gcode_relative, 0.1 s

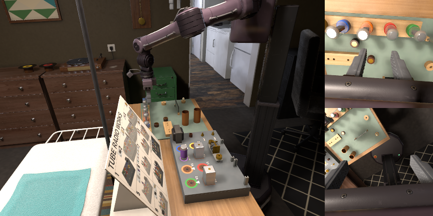R 436 88 574, 0 0 -100, 0 -100 0, 110. L 496 372 143, -1 0 -100, 45 -89 0, 42. Base. Camera 41 1250 595, 35 -81 -46, -93 -38 -5

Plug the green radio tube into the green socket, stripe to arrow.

T2 G91 G1 X16.9 Y-17.8 Z-3.7 A-0.1 B-0.2 C0.9 S42.4
